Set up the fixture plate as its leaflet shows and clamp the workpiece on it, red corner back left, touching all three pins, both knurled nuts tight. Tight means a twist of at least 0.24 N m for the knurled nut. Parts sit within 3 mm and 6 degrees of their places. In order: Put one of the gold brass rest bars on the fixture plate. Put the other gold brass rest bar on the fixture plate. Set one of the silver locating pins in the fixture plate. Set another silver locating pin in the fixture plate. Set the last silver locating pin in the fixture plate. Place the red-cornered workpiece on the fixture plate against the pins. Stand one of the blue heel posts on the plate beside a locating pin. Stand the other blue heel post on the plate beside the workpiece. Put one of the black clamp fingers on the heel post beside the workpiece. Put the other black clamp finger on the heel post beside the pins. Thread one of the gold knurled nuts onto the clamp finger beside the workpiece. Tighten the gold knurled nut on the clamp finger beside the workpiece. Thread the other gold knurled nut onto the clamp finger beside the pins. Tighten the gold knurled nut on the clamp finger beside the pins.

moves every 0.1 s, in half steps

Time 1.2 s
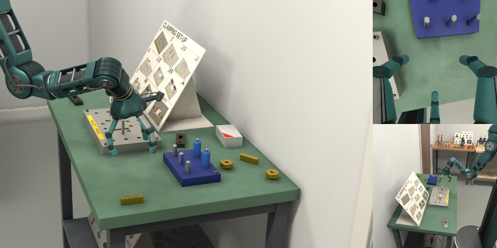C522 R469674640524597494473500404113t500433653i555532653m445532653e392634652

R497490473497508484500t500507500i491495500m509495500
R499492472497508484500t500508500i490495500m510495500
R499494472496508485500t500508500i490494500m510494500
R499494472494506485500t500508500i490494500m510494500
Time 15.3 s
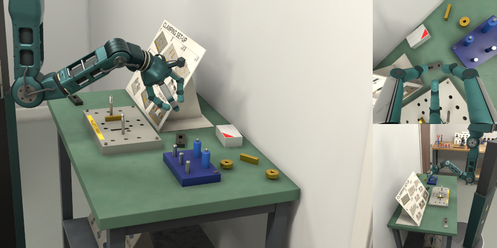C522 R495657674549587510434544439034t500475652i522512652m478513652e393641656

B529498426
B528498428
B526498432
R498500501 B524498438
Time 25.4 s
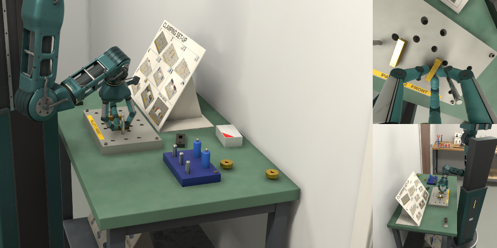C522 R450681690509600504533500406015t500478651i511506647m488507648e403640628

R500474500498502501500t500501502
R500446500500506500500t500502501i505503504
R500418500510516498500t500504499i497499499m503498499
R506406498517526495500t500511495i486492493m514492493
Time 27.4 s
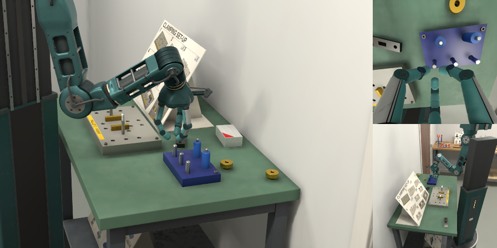C522 R494669650500600500471500404022t500480652i516509652m483510652e430640637

R500502500
hold
R500504500
R501518502
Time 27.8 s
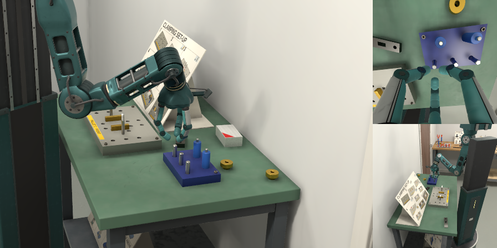C522 R494670650500600500471500404022t500480652i516509652m483510652e429640637

R501536502t500502500i498499500m502499500
R500540500t500504500i497498500m504498500
R500536500t500504500
R500522500t500504500i497498500m504498500
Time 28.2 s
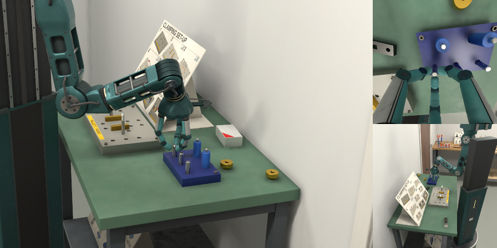C522 R494678650500600500471500404015t500484652i514508652m486508652e427641638

Rt500504498i494497497m506497497
Rt500501500i499499500m501499500
Rt500504498i495497497m506497497
Rt500512495i486492492m514492492
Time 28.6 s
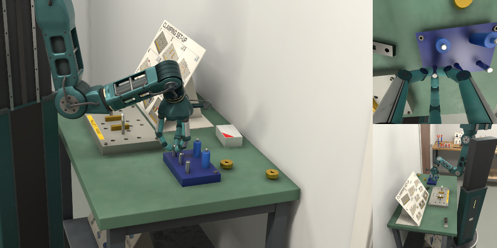C522 R494678650500600500471500404009t500487652i511506651m489506651e426641638

R500500500t500519490i477487484m523487484
Rt500519489i477487483m523487483
R500496500
R500470500i478487484
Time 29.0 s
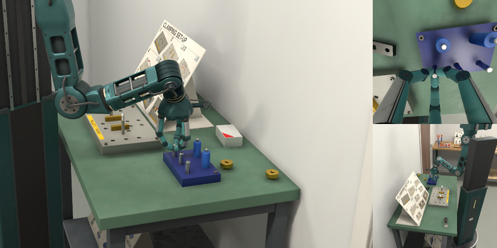C522 R494678650500600500471500404006t500488651i510506650m491505650e426641638

R497444503500500496500
R483436520504496483500m521488484
R466442543507492471500
R452460560511490465500
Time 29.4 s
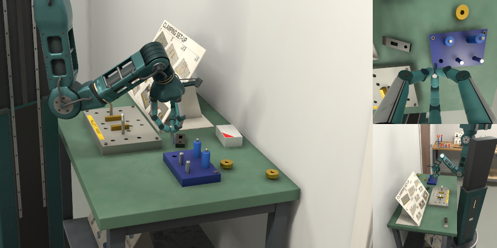C522 R490665656516599504476508403006t500488651i510506650m491505650e421641638

R445476569514488466500
R445488569519488468500
R448494570522488471500
R446498573525488476500
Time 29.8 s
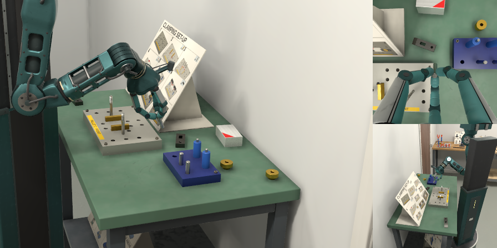C522 R479662672537591519488525404006t500488651i510506650m491505650e398640637

R444500576523486483500
R441502582517484499500
R439502587508484514500
R445500585497484523500
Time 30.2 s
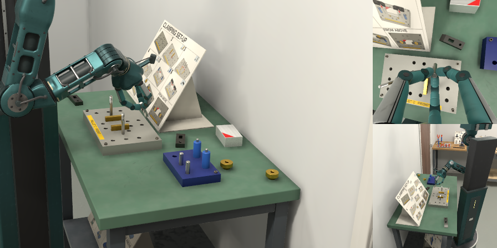C522 R466662690532590531498534406006t500488651i510506650m491505650e390637627

R451500580486486528500
R454502576478488529500
R453506577475490528500
R453512577472490525500
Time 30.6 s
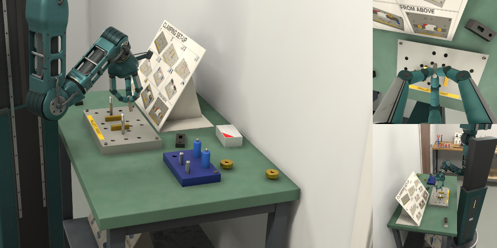C522 R455664707511598517500517401006t500488651i510506650m491505650e410641632

R453518573470490522500
R464528553476490515500
R480534530482494510500
R492522512492496506500
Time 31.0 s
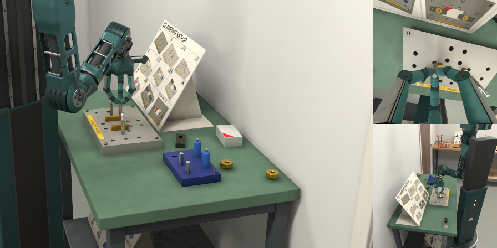C522 R448670716500600500505500400006t500488651i510506650m491505650e420641646

R499506503
hold
hold
R500504500502500499500
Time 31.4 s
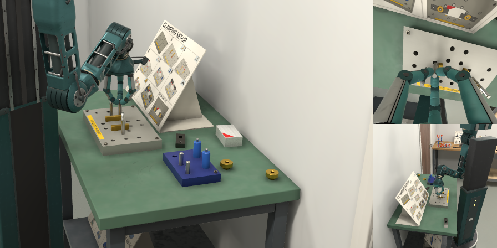C522 R448670716500600501506501400006t500488651i510506650m491505650e420641647

R500508500504500498500
R499512498
R500512500
R500510500
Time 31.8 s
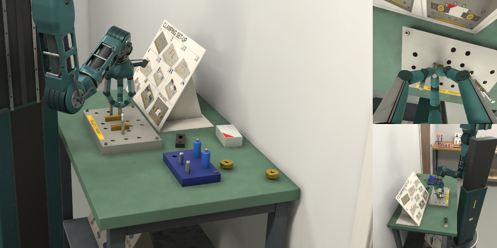C522 R448672716500600502506502400006t500488651i510506650m491505650e419641645

R500510500
hold
hold
hold
